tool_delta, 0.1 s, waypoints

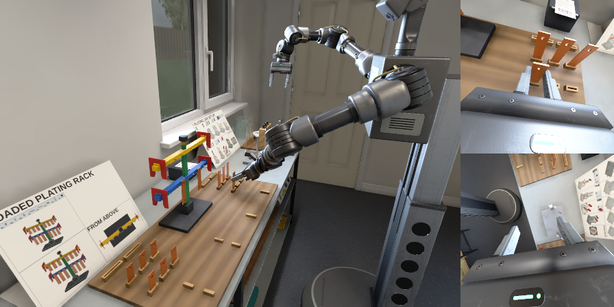R 267 178 1531, -17 92 -34, -90 -1 43, 76. L 29 566 1161, -76 57 31, 38 0 93, 25. Base. Camera 654, 0 36 93, 100 -1 0

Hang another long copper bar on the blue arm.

R500499499500500500500 L528487487500499500476 B500500500
